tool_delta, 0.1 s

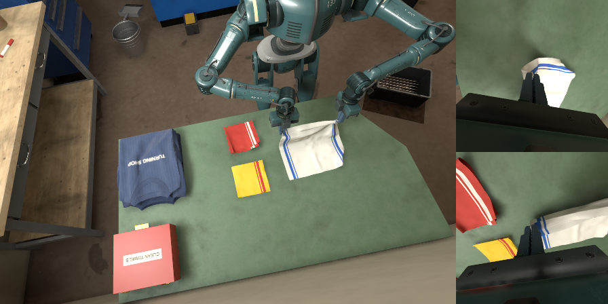R 164 931 479, 3 99 -15, 99 -1 16, 2. L 423 929 528, 3 99 -15, 16 -15 -98, 2. Base. Camera 1843, -7 92 38, 100 8 0

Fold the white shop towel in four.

R531500521500502500498 L500469521503500501498 B500500500
